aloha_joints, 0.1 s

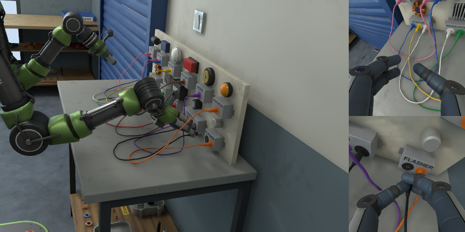R joints 7 13 104 35 -86 48, 693 -229 75, 82 -7 -57, 20 -89 40, 0, tips 0 -3 141, 12 0 144, -12 13 147. L joints -9 1 142 -3 -98 98, 516 253 191, 56 60 -58, 45 -80 -39, 19, tips 0 19 145, 12 -18 147, -12 -18 146. Torso joints 547. Base. Camera 229 -1190 580, 35 85 -39, 93 -34 9
[-0.157, 0.024, 2.481, -0.054, -1.702, 1.714, 0.15, 0.000, 0.019, 0.145, 0.012, -0.018, 0.147, -0.012, -0.018, 0.146, 0.124, 0.228, 1.806, 0.617, -1.492, 0.846, 0.00, 0.000, -0.003, 0.141, 0.012, 0.000, 0.144, -0.012, 0.013, 0.147, 0.547, 0.000, 0.000, 0.000]

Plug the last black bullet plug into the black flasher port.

[0.116, -0.076, 2.526, 0.089, -1.644, 1.570, 0.16, 0.000, 0.019, 0.145, 0.012, -0.018, 0.146, -0.012, -0.017, 0.146, 0.119, 0.244, 1.716, 0.619, -1.430, 0.807, 0.00, 0.000, 0.007, 0.136, 0.012, -0.007, 0.141, -0.012, -0.002, 0.141, 0.547, 0.000, 0.000, 0.000]
